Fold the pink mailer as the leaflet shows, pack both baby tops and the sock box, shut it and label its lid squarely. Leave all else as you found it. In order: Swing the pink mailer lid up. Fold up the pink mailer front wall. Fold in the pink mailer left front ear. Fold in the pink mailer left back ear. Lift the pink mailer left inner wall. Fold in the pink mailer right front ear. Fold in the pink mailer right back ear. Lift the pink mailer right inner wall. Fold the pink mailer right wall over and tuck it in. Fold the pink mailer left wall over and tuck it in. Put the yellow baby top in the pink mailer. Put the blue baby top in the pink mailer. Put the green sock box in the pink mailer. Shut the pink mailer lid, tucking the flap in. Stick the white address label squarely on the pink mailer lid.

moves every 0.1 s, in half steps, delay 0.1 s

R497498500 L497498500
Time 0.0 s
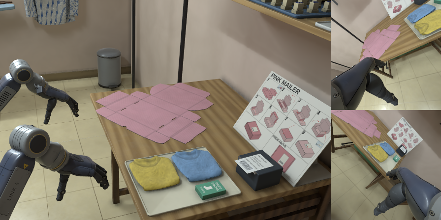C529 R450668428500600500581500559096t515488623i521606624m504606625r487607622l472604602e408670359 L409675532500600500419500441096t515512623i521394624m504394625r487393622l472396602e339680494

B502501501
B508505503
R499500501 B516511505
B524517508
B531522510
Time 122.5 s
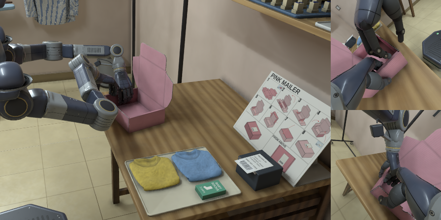C529 R439687607508599510570488570043t515518624i521576625m503575625r488576622l473578609e451660515 L454701623500600500462500593007t519459624i523435625m504440623r487441620l473436609e372648640

L500500503t500496499i500505500
L499500504t500496498i499505499m501505497
Ri500503501 L499500504i499505498
Lt500495498i499506498
hold
Li499506499m499505498
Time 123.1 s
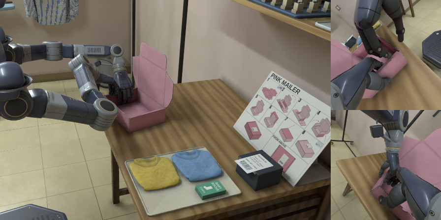C529 R439686607508599510570487571043t515518624i521575626m503575625r488576622l473578609e451660515 L454701623500600500462500593005t519459624i523437625m505440622r487441620l473436609e372649640

Ri500503500 Lt499505499i499499499m499497499r500493501l500493500
Lt497518499i499493499m499490501r500489501l500490500
Lt496521499i499491500m499486502r500489501l500491500
Lt497514501i498491501m500489503r501493501
L500500500i499497501m500497502
Li500501500
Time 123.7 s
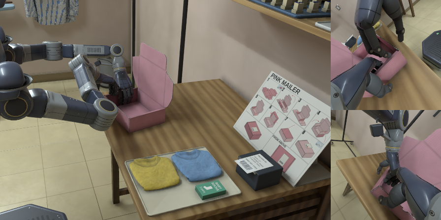C529 R439687607508599510570487571043t515518624i521576625m503575625r488576622l473578609e451660515 L454701624500600500462500593035t515478623i521428625m504427624r487429621l472426609e372648641

R500512497
R499490499
R503472494494500503500 L500496500
R512458484496496501500i500499500 L499484499500496500500
R524462470497492500500e519484471 L497470494500492500500
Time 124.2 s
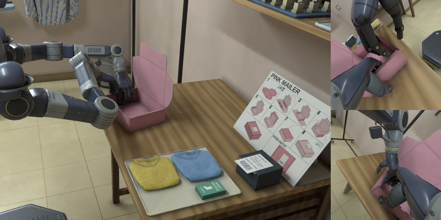C529 R439684607506600507570490571044t515518624i521578626m503575625r488576622l473578609e451658516 L455701624500600500462500593035t515479624i521429625m504428625r488428622l472426609e372648641

R536472457500486500500e525492449 L498458493500488500500
R546482450500484500500i500499499e524502432 L500452494500486500500
R550484448500484500500e519506432 L503450494500486500500
R547484448500484500500e514506430 L501450496500486500500
R547486448500484500500e512506431 L500450494499486499500
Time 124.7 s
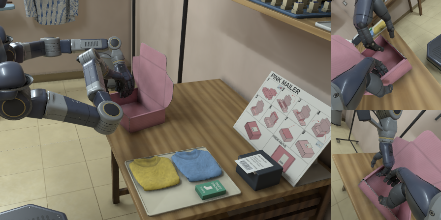C529 R450677596506600507560491579043t515518624i521576625m503575625r488576622l473578609e457657502 L455690623500600500452500588035t515479624i521429625m504428625r488428622l472426609e369644643

R549486444499480501500e509504431 L496454499499486499500
R556484434497476503500e504504426 L486462506500484500500
R561484425494472503500e502498426 L480466509500484500500
R562484421492470503500 L478468512500484500500
R562484421492468503500 L478470512500486500500
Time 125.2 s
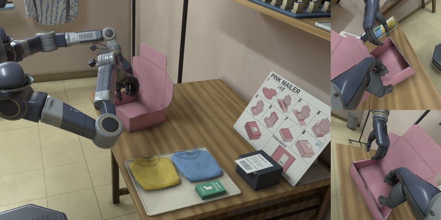C529 R463673582503600506545493589043t515518624i521576625m503575625r488576622l473578609e459657482 L453680624500600500441501581035t515479624i521429625m504428625r488428622l472426609e363639646

R564484423492468503500 L476470510500486500500
R550488437494476503500 L480476509500488500500
R524494467499488501500 L490486504
L497496500500498500500
hold
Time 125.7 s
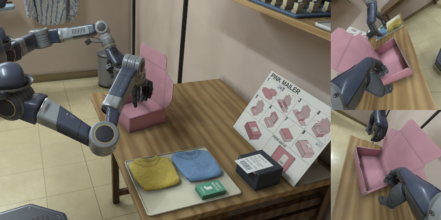C529 R479670563499600501521499598043t515518624i521576625m503575625r488576622l473578609e458656471 L448672627501600500432501573035t515479624i521429625m504428625r488428622l472426609e356636648

R497500500499500499500
hold
L497498497
L496498496
hold
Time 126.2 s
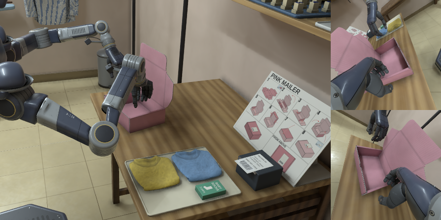C529 R479670563500600500520500598043t515518624i521576625m503575625r488576622l473578609e458656471 L448672627501600500431501573035t515479624i521429625m504428625r488428622l472426609e356636648

hold
R492500462504488501500t500503500i500498500m501497500r500498500l500497500 L455494506500488500500e453496511
R485502424510474501500t500505500m501499500 L411488514500476500500e398494519
R479500410511470500500t501518497i500491499m500495499 L393484516500472500500e381494513
R479500410510470501500t500503500i500499500m500499500e465532441 L393486516499472501500
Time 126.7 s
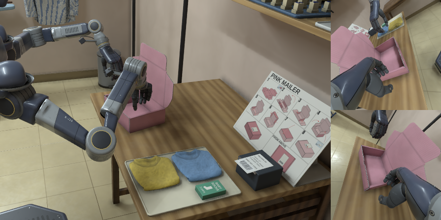C529 R478670555499600504511496599039t515520624i521575625m504574625r488574622l473576609e455660465 L439671628501600500425501566035t515478624i521429625m504428625r488428622l472426609e345635651

R483500411510468501500t501515497i500492499m500495499e462524447 L398486519499472501500
R483504414511468503500t500491502i500503501m500501501e461526457 L398488519499472501500
R482504413510470504500e464524462 L398490519499472501500
R483502411509470503500i500504501 L398488519501474501500
R483502411509468503500m500501500 L397486517501474501500
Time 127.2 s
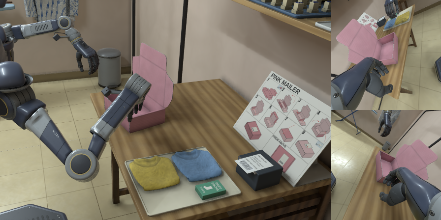C529 R473671531496599514482486597032t516525624i521571625m504572625r488574622l473575609e445668450 L410668633501600500410501543035t515478624i521429625m504428625r488428622l472426609e312634646

R482502413510468501500e471492452 L397488517499472501500
R482504413510468501500e471468435 L397488517499472501500
R483502417509472503500e474460438 L400486517499474501500e420520431
R491500449506484503500e484472465 L404488516500476503500e444554440
R497500483501494501500 L411490517500476503500e484612456
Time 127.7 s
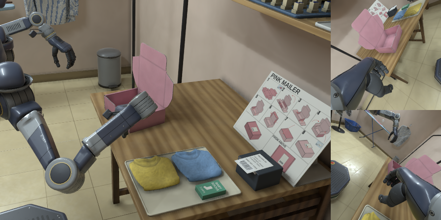C529 R468671508490597521456477587037t515521625i521572625m504573626r488574622l473575609e436665436 L382664638501600500402501518035t515478624i521429625m504428625r488428622l472426609e285638629

L439494514499482501500e512604479
L475500506e517548497
hold
hold
L499498499
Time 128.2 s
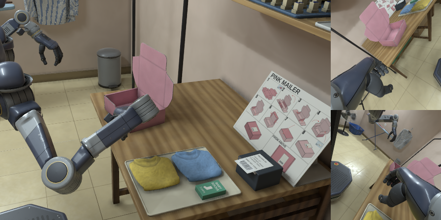C529 R468672506488597521454476585037t515521625i521572625m504573626r488574622l473575609e435664435 L368663641500600499400500506035t515478624i521429625m504428625r488428622l472426609e284656623

B504497498
B513488492
B523478486
L511498494501500501500 B532469481
B539464477
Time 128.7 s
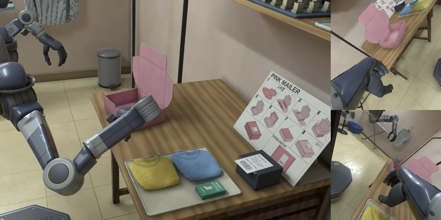C529 R473671502490597521455476586037t515521625i521572625m504573626r488574622l473575609e440664431 L377663639500600499400501508035t515478624i521429625m504428625r488428622l472426609e293656622

B541461475
B539463476
L494500500 B534467479
B527475483
B517484489
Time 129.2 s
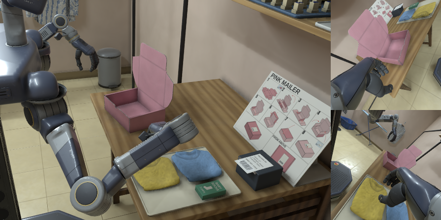C529 R499672484490597522463476590037t515521625i521572625m504573626r488574622l473575609e460664415 L414663628499600500401499516035t515478624i521429625m504428625r488428622l472426609e330656619

hold
hold
hold
hold
hold
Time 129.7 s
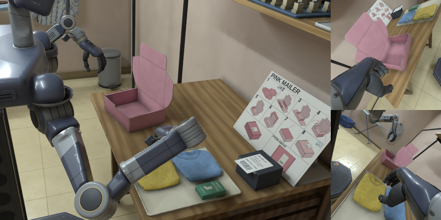C529 R504671478492597523465476590037t515521625i521572625m504573626r488574622l473575609e463664411 L423663624500600500402500519035t515478624i521429625m504428625r488428622l472426609e337656617

hold
hold
hold
hold
hold
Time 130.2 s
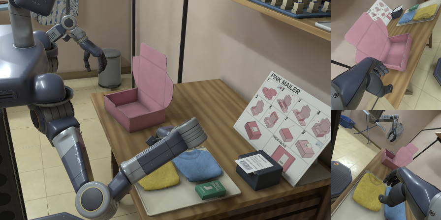C529 R505672478491597523465476591037t515521625i521572625m504573626r488574622l473575609e464664411 L424663624500600500402500519035t515478624i521429625m504428625r488428622l472426609e338656618

R501536493509500503500e482510493
R504570484516502507500e465528493
R503584480518502507500e465544505
R503582483517502505500e471548513
R503570489513502504500e478538514
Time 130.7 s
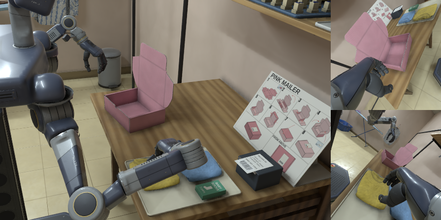C529 R505684476488594532467466588037t515521625i521572625m504573626r488574622l473575609e458670411 L424663624500600500402500519035t515478624i521429625m504428625r488428622l472426609e338656618

R500558494507500501500
R499548499503500500500
R497538503
R493522513
R490506524
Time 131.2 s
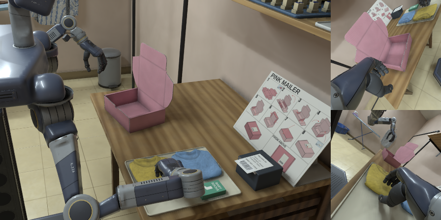C529 R506700475486591538469459586037t515521625i521572625m504573626r488574622l473575609e453678415 L424663624500600500402500519035t515478624i521429625m504428625r488428622l472426609e338656618

R489500528
R488500530e500504503
R486500531t499502499
R486502534
R486500534t500503499
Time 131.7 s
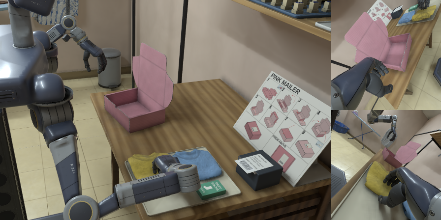C529 R503700482486592538468460586039t515519625i521572625m504573626r488574622l473575609e453680416 L424663624500600500402500519035t515478624i521429625m504428625r488428622l472426609e338656618

R488498527
R492498514t500501500
R496496504500500500500t500500501
R500480497496500499500
R499460499490500496500
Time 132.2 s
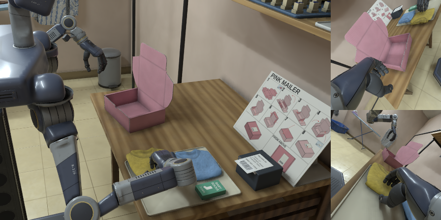C529 R501700488486591538468460586036t515521624i521572625m504573626r488574622l473575609e452681418 L424663624500600500402500519035t515478624i521429625m504428625r488428622l472426609e338656618

R492456514483500495500e522468486
R488464533477500492500e531464488
R481470551474500489500e541464498
R476474565472500489500e552464509
R473476568469500489500e563466524
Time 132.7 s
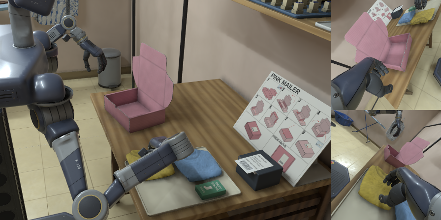C529 R499691494492597521466478591036t515521625i521572625m504573626r488574622l473575609e460673415 L424663624500600500402500519035t515478624i521429625m504428625r488428622l472426609e338656617

R473478568469500489500
R467484571470500488500
R462492574470500488500
R457494576470500488500
R460496570472500489500e572442581
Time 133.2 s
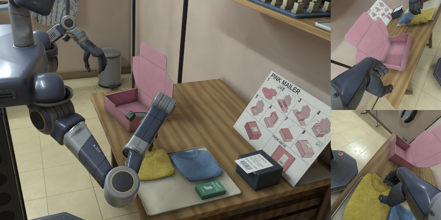C529 R491686512503600491465510593036t515521625i521572625m504573626r488574622l473575609e480661426 L424663624500600500402500519035t515478624i521429625m504428625r488428622l472426609e338656617

R475498543484502493500e542462552
hold
R499498496
hold
hold
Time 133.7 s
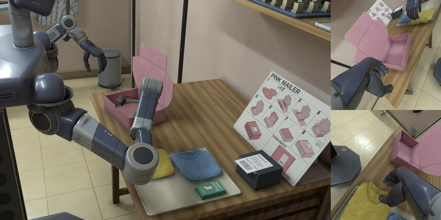C529 R485686522509597477467524591036t515521625i521572625m504573626r488574622l473575609e489653438 L424663624500600500402500519035t515478624i521429625m504428625r488428622l472426609e338656618

hold
hold
R500500497
hold
hold
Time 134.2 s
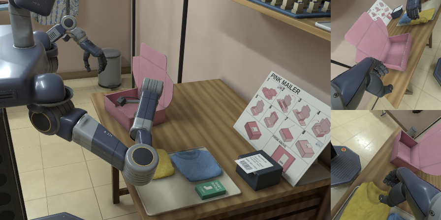C529 R486686522508597478467524591036t515521625i521572625m504573626r488574622l473575609e489653437 L424663624500600500402500519035t515478624i521429625m504428625r488428622l472426609e338656618

hold
R497524509484498496500
R495548520470498491500
R495552523472500489500
R496548516479500490500
R497544503489500495500
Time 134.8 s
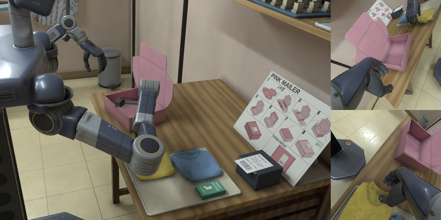C529 R485694525514592462468540586036t515521625i521572625m504573626r488574622l473575609e493651447 L424663624500600500402500519035t515478624i521429625m504428625r488428622l472426609e338656618

R500536494
R504520484e494504486
R507506479
R507500476500500500500t500499500
R507500473
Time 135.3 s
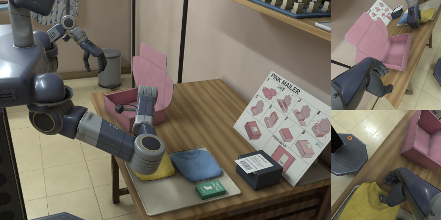C529 R486701523516589457469545584036t515522625i521572625m504573626r488574622l473575609e493652448 L424663624500600500402500519035t515478624i521429625m504428625r488428622l472426609e338656617

R508502472
R507500473
R507500476t501499500
R507500476
R508500474
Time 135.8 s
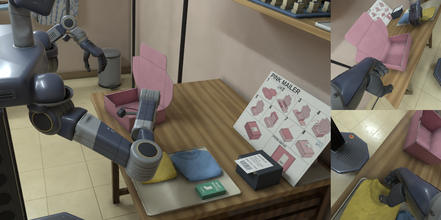C529 R488702517516589458469545584037t515521625i521573626m504573626r488574622l473575609e491653441 L424663624500600500402500519035t515478624i521429625m504428625r488428622l472426609e338656617

R507500476
R504498484
hold
R500500497
hold
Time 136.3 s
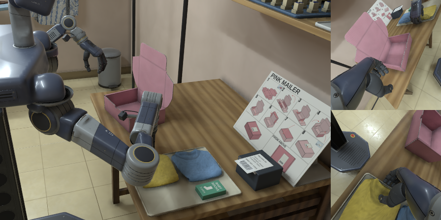C529 R490701512516589458469545584038t515521625i521573626m504574626r488574622l473575609e489653437 L424663624500600500402500519035t515478624i521429625m504428625r488428622l472426609e338656617

Rt500505500r500495500l500496500
Rl500495500
Rt499501500r500499500
Rt500507498i500495499m500497499r500498499
hold
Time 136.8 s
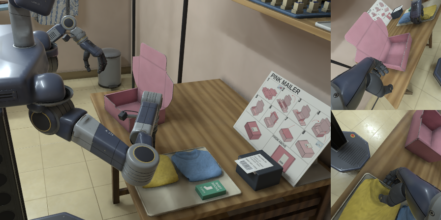C529 R490702512516589458469545584037t515522625i521573626m504574626r488572622l473571609e489653437 L424663624500600500402500519035t515478624i521429625m504428625r488428622l472426609e338656617

Rt500508498i500494499m500496499l499498500
Rt500506499
R499496496
R499494496
R500492497
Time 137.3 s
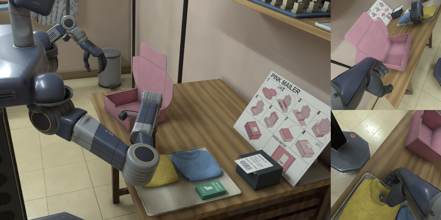C529 R490701512516589457469545584033t515524624i521572625m504572625r488572622l472569609e489653437 L424663624500600500402500519035t515478624i521429625m504428625r488428622l472426609e338656617

R500492497
R500492497t501505499m500497499
R500492497t501506499i499496500r500498500
R499492499t501507499i499495499m500498500r500499500l500499500
R499490499t500507498i500495499m500498500
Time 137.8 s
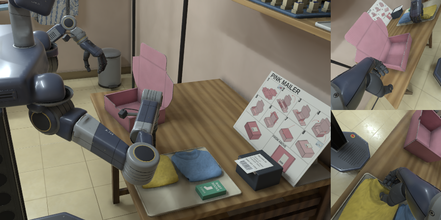C529 R490699512516589458469545584026t516528623i521569625m504570624r488570621l472568609e489652437 L424663624500600500402500519035t515478624i521429625m504428625r488428622l472426609e338656617

R499490499t500508498i500494499m500497500r500499500l500498500
R499488499t500509498i500494499
R499488499t501509498i500494499m500497500r500499500
R499488499t501510497i500493498m500497499r500498500l500498500e504486501
R499488499t501512497i500492498m500496499
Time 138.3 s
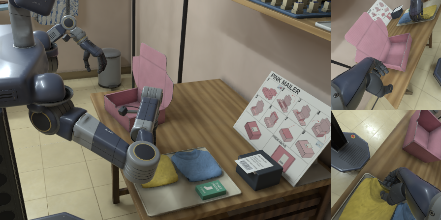C529 R490697512516589458469545584019t515532623i521565625m504567625r488568621l472567609e490651437 L424663624500600500402500519035t515478624i521429625m504428625r488428622l472426609e338656617

R499490499t501513496m500496499l500498500
R499494499t501514496i499492498m500496499r500498500
Rt501516495i499491498m500496499l500499500
Rt501517495i500490498m500495499r500497499l500499500
Rt502518494i500489497l500499500
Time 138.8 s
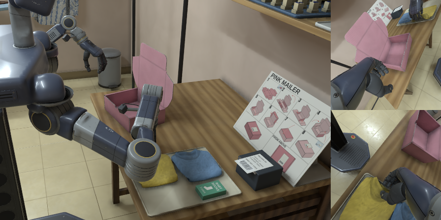C529 R490695512516589458469545584017t516533623i520564625m504565624r488567622l472564609e490649437 L424663624500600500402500519035t515478624i521429625m504428625r488428622l472426609e338656618

R499496499t502520493i500488496m500494498l500498500
R500480494t502521492i499487496m500494498
R503462491t502523491
R505454489t502524491i499487496m501494498
R505452489
